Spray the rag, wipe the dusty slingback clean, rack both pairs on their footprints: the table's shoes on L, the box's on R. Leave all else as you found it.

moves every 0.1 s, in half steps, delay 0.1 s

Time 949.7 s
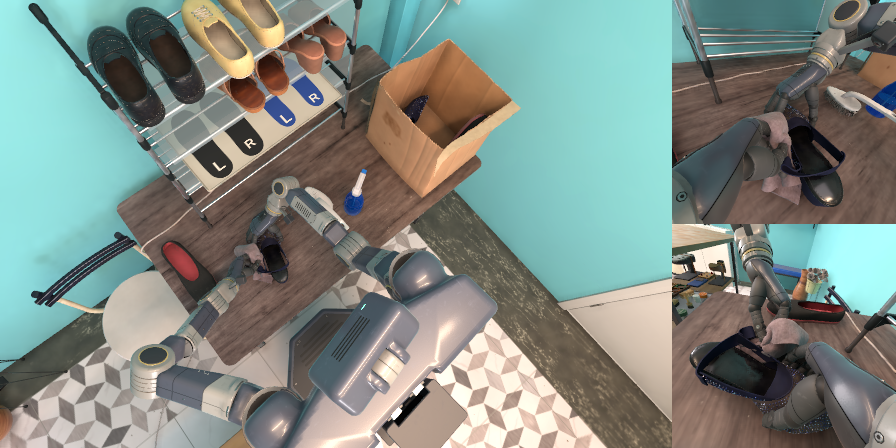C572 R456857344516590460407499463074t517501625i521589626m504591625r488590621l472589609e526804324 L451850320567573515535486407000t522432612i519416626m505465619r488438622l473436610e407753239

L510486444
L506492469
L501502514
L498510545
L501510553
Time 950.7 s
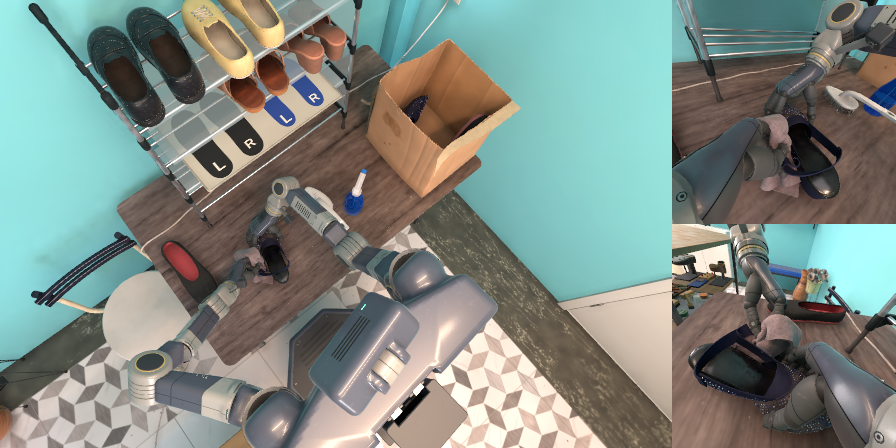C572 R456857343515590460407499463074t516501625i522589626m504591626r488590621l472588610e526804324 L451849317567572515535487407000t522432612i519416626m505465619r488439622l473436610e406751237

L435488490e499466506
L435472490e495464488
L447448489e494456481
L466448491e496456482
L487474495e499478493
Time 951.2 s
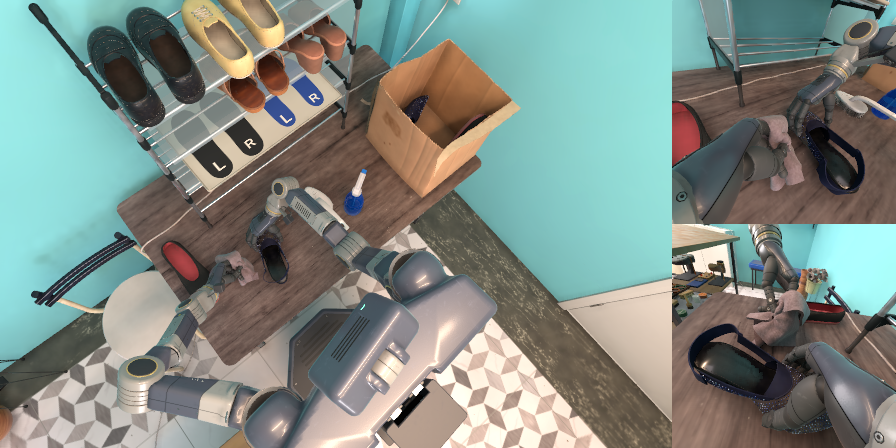C572 R456857343516590460407500463074t517501625i521589626m504591626r488590621l472588610e526805324 L434840313567572515535486407000t522432612i519416626m505465619r488439622l473436610e405741233

L498494499
hold
hold
hold
hold
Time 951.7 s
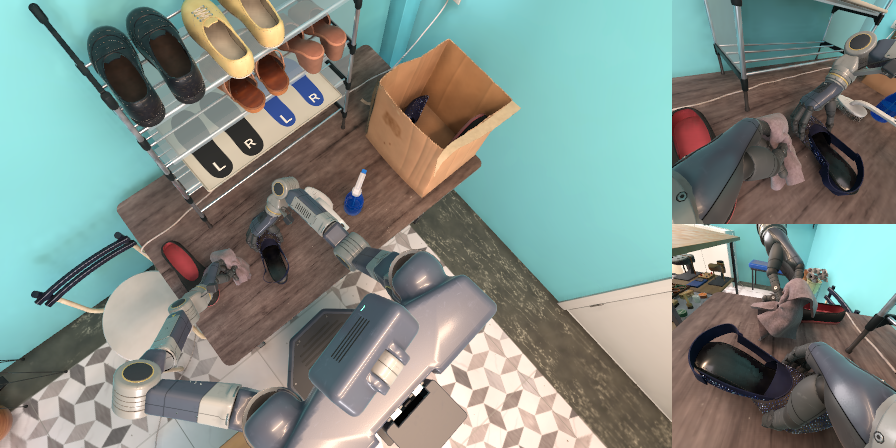C572 R456857344516590460407500463074t517501625i521589626m504591626r488590621l472588610e526805324 L434840314567572515535486407000t522432612i519416626m505465619r488439622l473436610e405740233

hold
hold
hold
L503498499
hold
